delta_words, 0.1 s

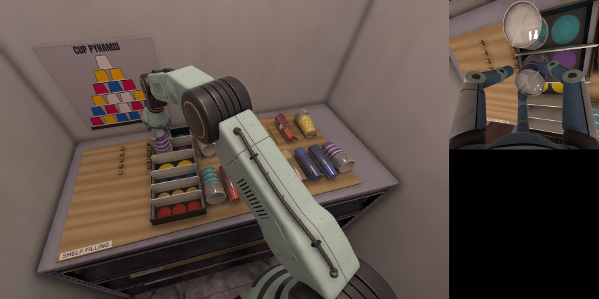R -281 577 597, -26 95 15, 85 30 -43, 51, tips 0 -29 145, 33 15 147, -33 14 146. Base. Camera 737, 0 75 66, 100 0 0

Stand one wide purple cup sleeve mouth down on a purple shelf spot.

R right 1 down 2 open 7t500489501i502505499m499504499 B500500500
